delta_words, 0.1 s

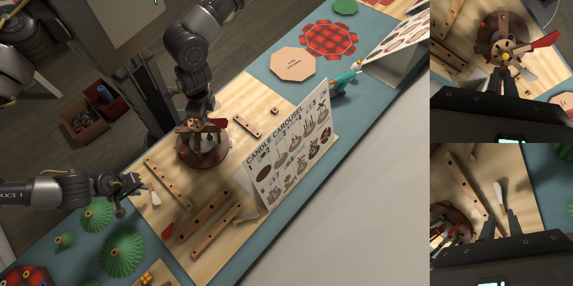R -327 783 177, 21 97 13, -84 25 -49, 26. L -84 626 379, 0 100 0, 28 0 96, 11. Base. Camera 877, -7 91 41, 100 7 0

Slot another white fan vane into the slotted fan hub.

R right 1 down 7 away 1 tipaway 0 L right 0 close 11 B500500500
